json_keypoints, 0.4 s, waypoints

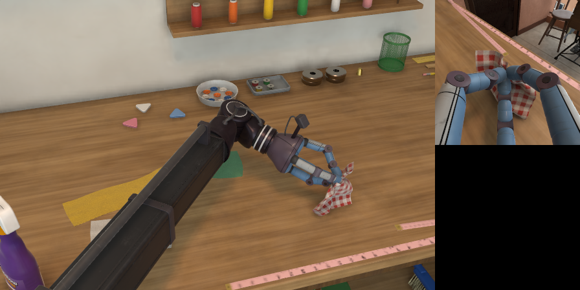R 900 -178 887, 7 -95 -31, -87 9 -48, 0, tips 0 -10 143, 8 2 145, -6 -2 144. Camera 84 -362 1580, 69 39 -60, 49 -87 0
{"arm": {"points": [891.6, -64.2, 923.3, 909.1, -179.1, 891.6, 891.3, -177.3, 881.9], "thumb": [0.0, -10.0, 142.6], "index": [7.9, 1.6, 145.0], "middle": [-6.2, -1.6, 143.9]}}

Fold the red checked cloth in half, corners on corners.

{"arm": {"points": [899.7, -43.7, 916.4, 930.7, -158.6, 886.4, 885.3, -152.9, 862.2], "thumb": [0.0, 11.4, 127.8], "index": [-26.5, -15.0, 112.9], "middle": [27.1, -15.9, 112.5]}}
